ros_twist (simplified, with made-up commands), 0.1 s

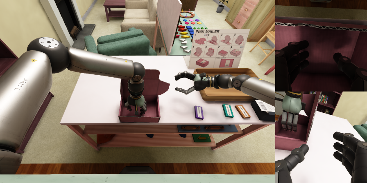R 596 -236 968, 19 95 -27, 92 -7 38, 50, tips 0 -35 145, 23 32 147, 0 33 147, -23 33 146. L 494 9 843, 0 1 -100, 3 100 1, 49, tips 0 34 145, 23 -33 147, 0 -33 147, -23 -33 147. Base. Head 0 52. Camera 131 -2 1483, 62 0 -79, 0 -100 0

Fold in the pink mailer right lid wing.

right_twist: {linear: {x: 0.016, y: 0.004, z: -0.010}, angular: {x: 0.01, y: 0.13, z: -0.04}}
right_gripper: {position: 0.051}
right_thumb: {thumb_x: 0.000, thumb_y: 0.000, thumb_z: 0.000}
right_index: {index_x: 0.000, index_y: 0.000, index_z: 0.000}
right_middle: {middle_x: 0.000, middle_y: 0.000, middle_z: 0.000}
right_ring: {ring_x: 0.000, ring_y: 0.000, ring_z: 0.000}
left_twist: {linear: {x: -0.005, y: -0.004, z: -0.012}, angular: {x: 0.00, y: 0.01, z: 0.04}}
left_gripper: {position: 0.063}
left_thumb: {thumb_x: 0.000, thumb_y: 0.032, thumb_z: -0.004}
left_index: {index_x: 0.000, index_y: -0.036, index_z: 0.000}
left_middle: {middle_x: 0.000, middle_y: -0.032, middle_z: 0.000}
left_ring: {ring_x: 0.000, ring_y: -0.036, ring_z: 0.000}
cmd_vel: {linear: {x: 0.000, y: 0.000}, angular: {z: 0.00}}
head: {pan: 0.00, tilt: 0.00}
